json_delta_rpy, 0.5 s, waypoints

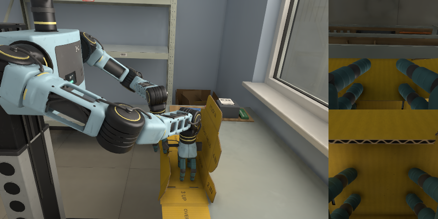R 510 -34 797, 3 0 -100, -3 100 0, 61, tips 19 -39 131, 19 38 131, -19 38 131, -19 -38 131. L 410 67 842, 10 0 -100, -2 100 0, 30, tips 19 23 131, 19 -23 131, -19 -35 133, -19 29 133. Base. Camera 411 -718 1331, 1 92 -38, 100 0 3

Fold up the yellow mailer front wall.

{"right": {"position": {"x": 1.9, "y": -2.0, "z": -12.9}, "rotation": {"roll": -0.2, "pitch": -1.2, "yaw": -0.5}, "grip": 0.42, "thumb": {"thumb_x": -1.1, "thumb_y": 6.0, "thumb_z": 0.9}, "index": {"index_x": 0.0, "index_y": -6.3, "index_z": 0.6}, "middle": {"middle_x": 0.0, "middle_y": 0.6, "middle_z": 0.3}, "ring": {"ring_x": 0.0, "ring_y": -0.9, "ring_z": 0.3}}, "left": {"position": {"x": -35.7, "y": 64.3, "z": 38.3}, "rotation": {"roll": -8.9, "pitch": -4.8, "yaw": -0.8}, "thumb": {"thumb_x": 0.0, "thumb_y": 0.2, "thumb_z": 0.0}, "index": {"index_x": 0.0, "index_y": -0.4, "index_z": -0.1}, "middle": {"middle_x": 0.0, "middle_y": 11.3, "middle_z": -1.7}, "ring": {"ring_x": 0.0, "ring_y": -5.2, "ring_z": -1.6}}, "base": {"forward": -0.9, "left": 0.3, "turn_left": 0.0}}
